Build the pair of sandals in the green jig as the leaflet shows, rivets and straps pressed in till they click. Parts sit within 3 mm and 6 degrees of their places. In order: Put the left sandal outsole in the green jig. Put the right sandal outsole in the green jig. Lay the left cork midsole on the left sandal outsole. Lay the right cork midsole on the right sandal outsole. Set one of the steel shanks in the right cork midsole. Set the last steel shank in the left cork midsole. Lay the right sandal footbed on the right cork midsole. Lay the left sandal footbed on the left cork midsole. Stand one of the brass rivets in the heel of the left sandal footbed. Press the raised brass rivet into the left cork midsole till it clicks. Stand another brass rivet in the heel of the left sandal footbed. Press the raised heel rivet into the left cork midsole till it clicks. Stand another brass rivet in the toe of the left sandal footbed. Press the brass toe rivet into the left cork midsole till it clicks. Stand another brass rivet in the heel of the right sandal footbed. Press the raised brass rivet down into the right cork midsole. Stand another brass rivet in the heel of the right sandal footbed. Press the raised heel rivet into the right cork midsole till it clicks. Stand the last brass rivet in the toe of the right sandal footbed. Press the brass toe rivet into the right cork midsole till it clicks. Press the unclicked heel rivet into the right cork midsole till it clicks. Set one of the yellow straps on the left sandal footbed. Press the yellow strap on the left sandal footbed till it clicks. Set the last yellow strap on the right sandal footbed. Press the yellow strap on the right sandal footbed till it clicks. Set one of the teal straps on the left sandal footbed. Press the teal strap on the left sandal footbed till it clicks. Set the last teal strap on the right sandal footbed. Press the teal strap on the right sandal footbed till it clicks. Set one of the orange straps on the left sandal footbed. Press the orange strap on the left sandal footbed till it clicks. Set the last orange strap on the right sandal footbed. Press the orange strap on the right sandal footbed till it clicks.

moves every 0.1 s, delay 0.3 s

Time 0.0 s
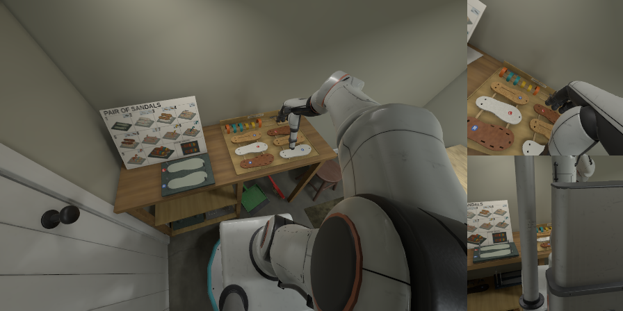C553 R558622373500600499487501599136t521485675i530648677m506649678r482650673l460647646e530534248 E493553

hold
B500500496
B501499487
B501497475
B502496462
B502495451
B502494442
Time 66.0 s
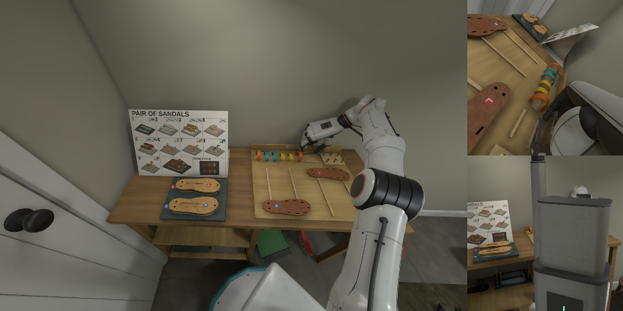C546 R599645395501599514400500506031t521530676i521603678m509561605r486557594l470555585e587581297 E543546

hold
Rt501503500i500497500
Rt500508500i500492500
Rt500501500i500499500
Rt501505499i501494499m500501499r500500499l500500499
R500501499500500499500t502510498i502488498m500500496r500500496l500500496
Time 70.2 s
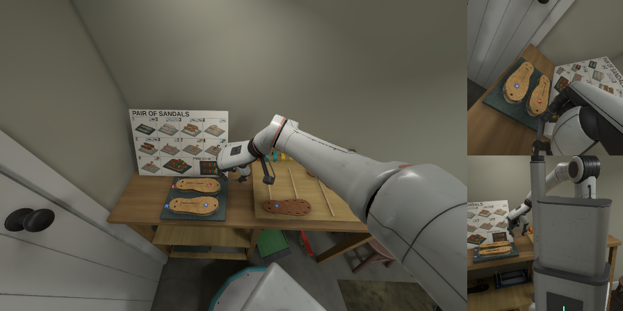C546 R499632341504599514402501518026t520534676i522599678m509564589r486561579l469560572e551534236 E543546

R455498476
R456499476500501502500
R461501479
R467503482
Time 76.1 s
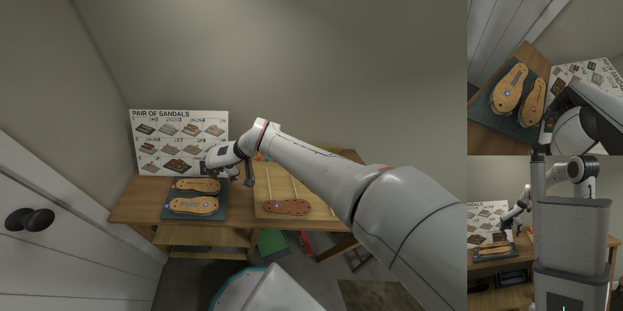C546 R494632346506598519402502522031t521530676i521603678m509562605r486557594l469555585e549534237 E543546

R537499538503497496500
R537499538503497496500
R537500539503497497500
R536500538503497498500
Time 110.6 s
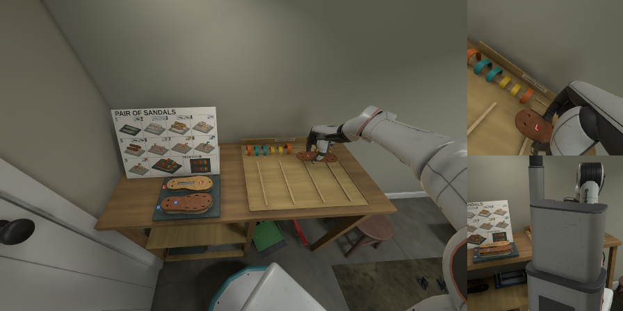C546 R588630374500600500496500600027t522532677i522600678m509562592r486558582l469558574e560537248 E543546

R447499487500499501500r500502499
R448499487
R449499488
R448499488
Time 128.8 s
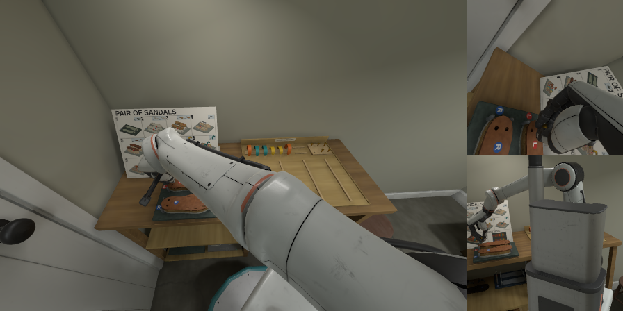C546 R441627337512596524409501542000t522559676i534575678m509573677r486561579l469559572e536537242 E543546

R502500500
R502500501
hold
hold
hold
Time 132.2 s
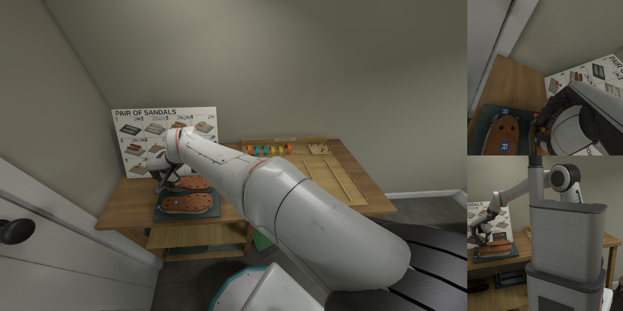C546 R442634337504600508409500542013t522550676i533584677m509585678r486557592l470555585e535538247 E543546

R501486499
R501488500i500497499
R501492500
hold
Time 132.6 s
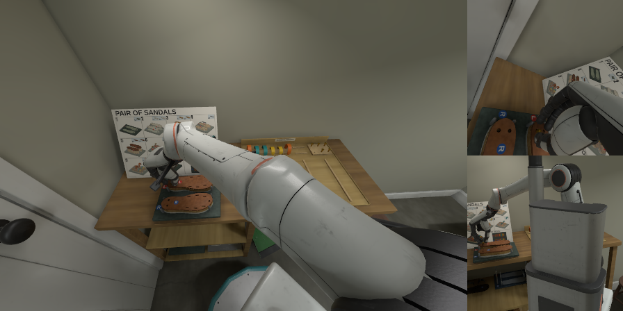C546 R441629337504600508409500542014t522550676i534586679m509584678r486557594l470555585e536538246 E543546

hold
hold
R498500501500500506500
R495500503500500511500
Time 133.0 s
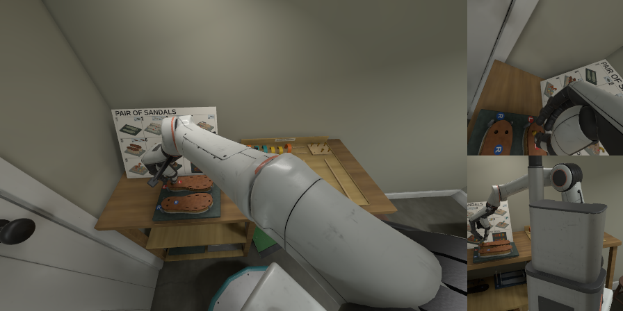C546 R441626337504600508409500542012t522550676i534583678m509584678r486557594l470555585e536537246 E543546

R495501505500500513500
R495504505499500512500
R497507504500500508500
R500508502
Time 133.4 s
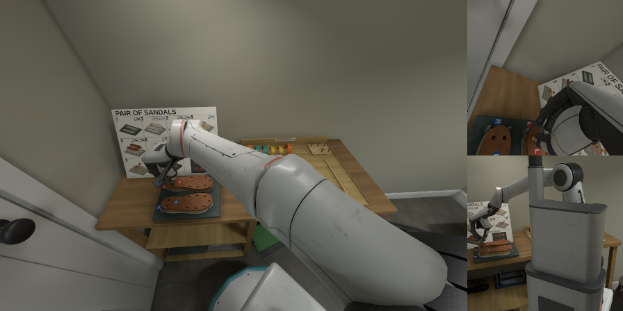C546 R439626338494599508410491542012t522550676i534583678m509584678r486557594l470555585e537537246 E543546

R501507499
R501507499
Rt500498501
R501504499t500497501
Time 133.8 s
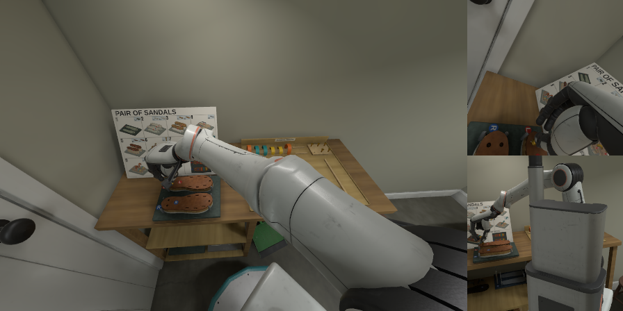C546 R437628340484598508411483542011t522551676i534583678m509584678r486557594l470555585e537538247 E543546

R501504499
R502504499t500496501
R502504499t500495501
hold
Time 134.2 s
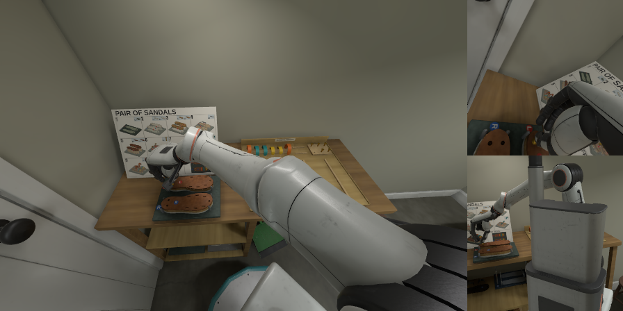C546 R437630340484598508411483542010t521552676i534583678m509584678r486557594l470555585e537538247 E543546

Rt499494502
Rt499493502
R501504498
R501506498t499492502
R501508498
R501512499t500491502
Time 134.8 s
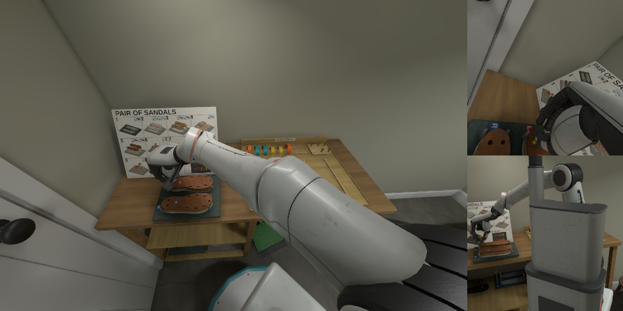C546 R437630340484598508411483542010t521552676i534583678m509584678r486557594l470555585e537538247 E543546

R500515499
R499516500499500500500t500490503
R497518500t499489503
R497519500t499487503
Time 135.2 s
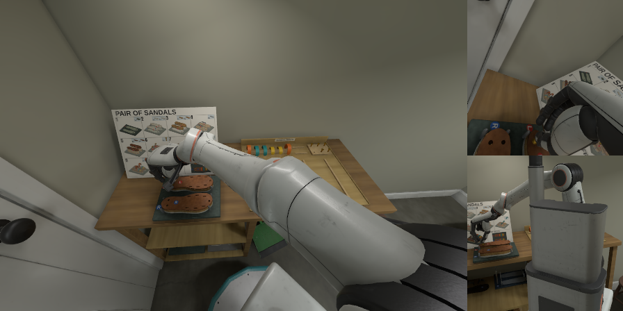C546 R437630340484598508411482542010t521552676i534583678m509584678r486557594l470555585e537538248 E543546

R497516499t499485504
R498514499t500485503
R498516499t500486503
R500519499t500486503
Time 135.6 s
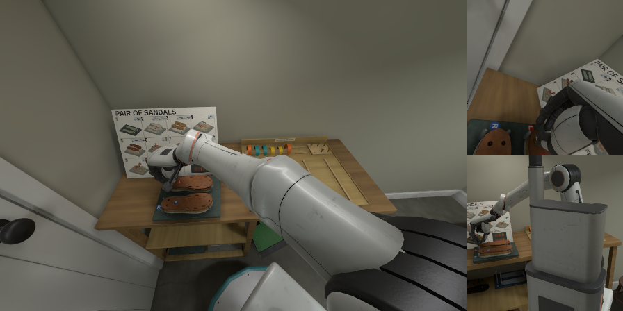C546 R436633341484598507411483542009t521553676i534583678m509584678r486557594l470555585e536538249 E543546

R501522498
Rt500486504
Rt499485504
Rt499484504
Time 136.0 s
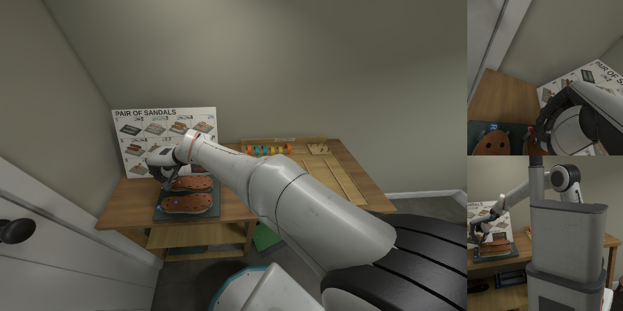C546 R435633341484599507411483542011t522551676i534583678m509584678r486557594l470555585e535539250 E543546

R499522498t499483504
R499520498t499482504
R500509498t498481504
R501497498
R506491499t498481504
R513489501
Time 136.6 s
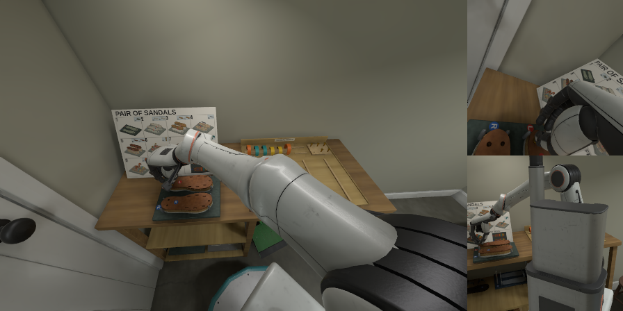C546 R436633341485599507411483542010t522552676i534583678m509584678r486557594l470555585e535539250 E543546

R522491505t501508498
R531496508501500499500t501514497
R538498510t501514497
R544499512501500498500
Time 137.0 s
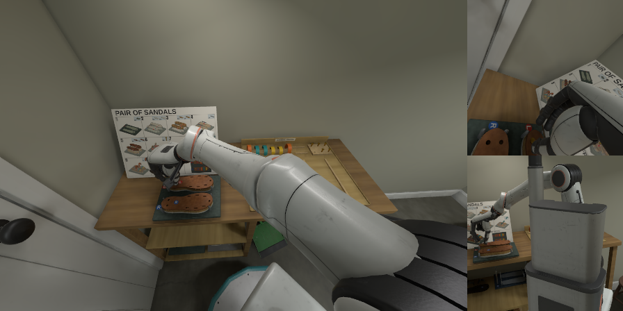C546 R438629341485599507411483542029t520533680i534583678m509584678r486557594l470555585e537538248 E543546

R549500514
R549500513501500498500
R551500514501501497500
R550500514501501496500
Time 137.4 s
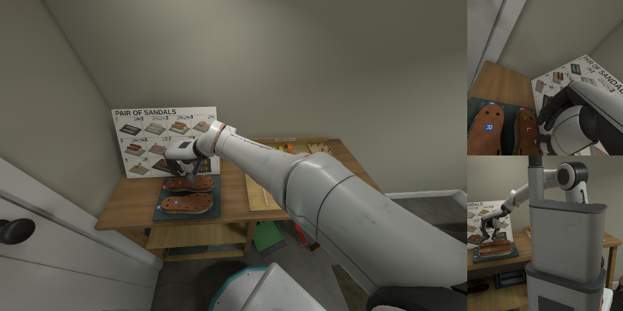C546 R454628346486599509411483542014t521548677i534583678m509584678r486557594l470555585e542536245 E543546

R551501514501500496500
R551500514501500496500
R550499514501500496500
R550499514501500496500
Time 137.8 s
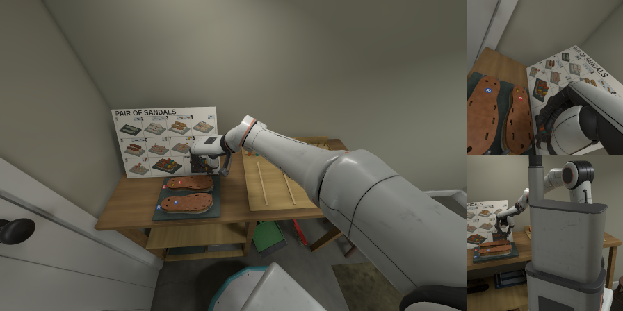C546 R478629353489599511411485542014t521548677i534583678m509584678r486557594l470555585e547536243 E543546

R551500514501501496500
R551500514501501496500
R551500514501500496500
R551500514501500496500
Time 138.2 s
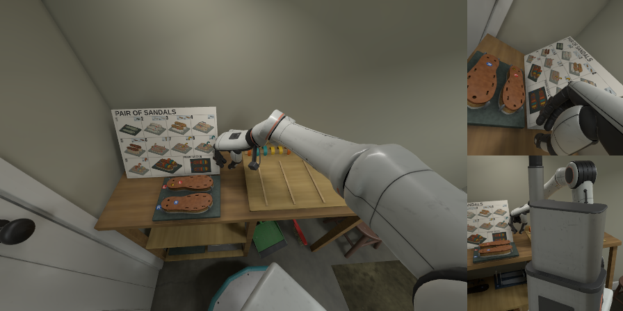C546 R497628359492599513410487542014t521548677i534583678m509584678r486557594l470555585e550536244 E543546

R551501514501500496500
R551500514502501496500
R550500514502501496500
R550499513501500496500
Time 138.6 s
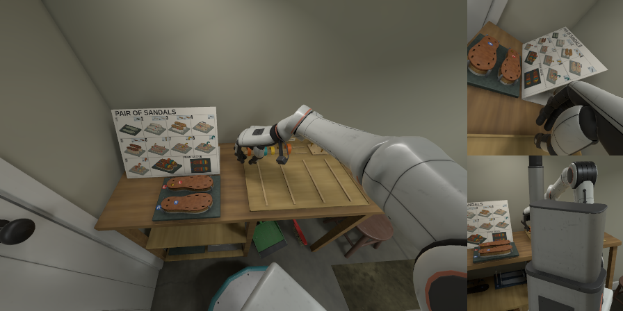C546 R519629365496599515410490542014t521548677i534583678m509584678r486557594l470555585e553536248 E543546

R550500513501500496500
R551500514502501496500
R550500513502501496500
R549500513501500496500
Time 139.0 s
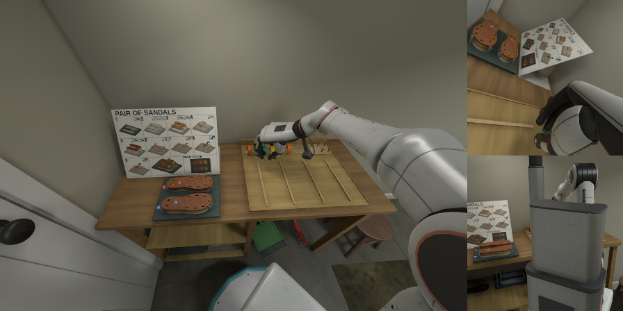C546 R541629372500598518409492542014t521548677i534583678m509584678r486557594l470555585e557538253 E543546

R549499513501500496500
R550499513501501497500
R549499513502501497500
R548500513502501497500
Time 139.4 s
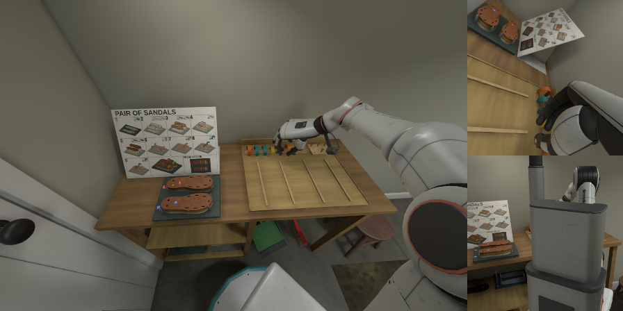C546 R563629378504598520409495542014t521548677i534583678m509584678r486557594l470555585e563541260 E543546

R550500513501500497500
R550500513501500497500
R548499512
R544499511502501498500
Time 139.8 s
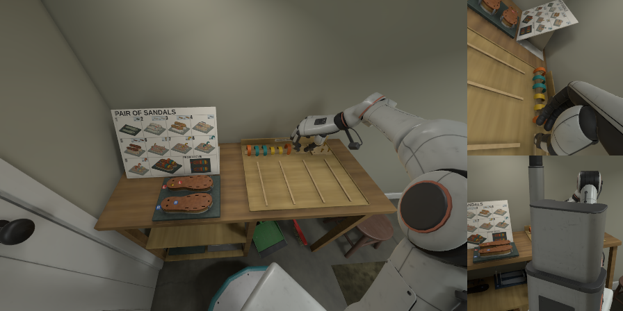C546 R585629385508597522410498543014t521548677i534583678m509584678r486557594l470555585e571547268 E543546

R538502510
R529505507501500498500
R520509505
R511511502
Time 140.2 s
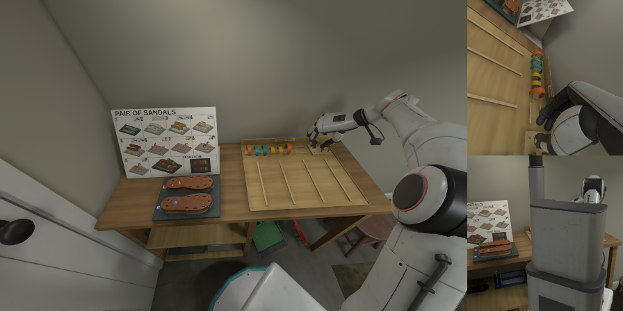C546 R606629391510597523410499543014t521548677i534583678m509584678r486557594l470555585e581556277 E543546

R504507500
hold
hold
hold
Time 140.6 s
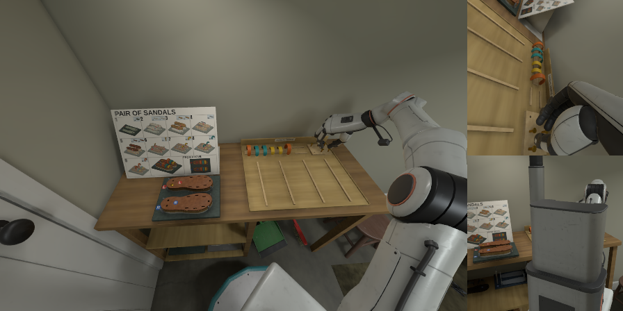C546 R616633394512596524410500543014t521548677i534583678m509584678r486557594l470555585e586562281 E543546

hold
hold
R499499499
R499499498
